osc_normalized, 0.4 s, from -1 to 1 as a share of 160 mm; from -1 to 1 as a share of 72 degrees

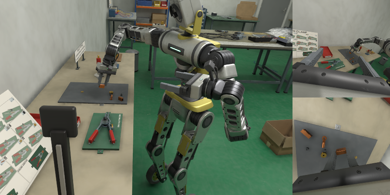R 364 -328 101, 27 -9 -96, 96 -6 28, 31. L 332 241 346, 41 -91 -7, -91 -41 2, 110. Base. Camera 802 755 648, -51 -72 -48, -83 55 6

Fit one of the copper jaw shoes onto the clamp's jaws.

[0.181, 0.660, -0.010, -0.053, 0.038, 0.414, 1.00, 0.000, 0.000, 0.000, 0.000, 0.000, 0.000, -1.00, 0.000, 0.000, 0.000]
